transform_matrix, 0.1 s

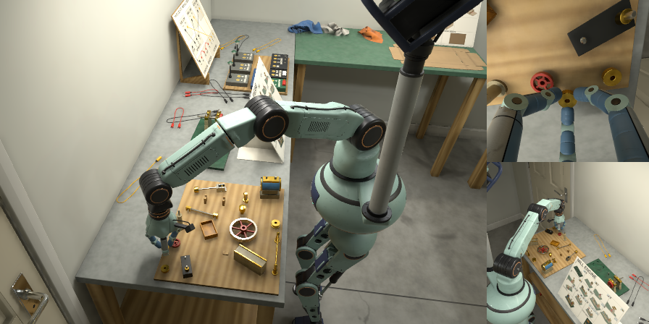R 564 364 904, 0 1 -100, 62 78 1, 19, tips 0 -17 146, 15 9 147, -16 9 147. Base. Camera 263 1046 1853, 8 -76 -65, -99 -12 3
matrix: -0.782 0.623 0.005 0.564 0.623 0.782 0.005 0.364 0.000 0.007 -1.000 0.904; gripper: 0.019; thumb: 0.000 -0.017 0.146; index: 0.015 0.009 0.147; middle: -0.016 0.009 0.147
base: 0.000 0.000 0.000

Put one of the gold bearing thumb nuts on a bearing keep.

matrix: -0.824 0.567 0.003 0.589 0.567 0.824 -0.003 0.324 -0.004 0.000 -1.000 0.914; gripper: 0.004; thumb: 0.000 -0.012 0.144; index: 0.007 0.004 0.143; middle: -0.008 0.005 0.143
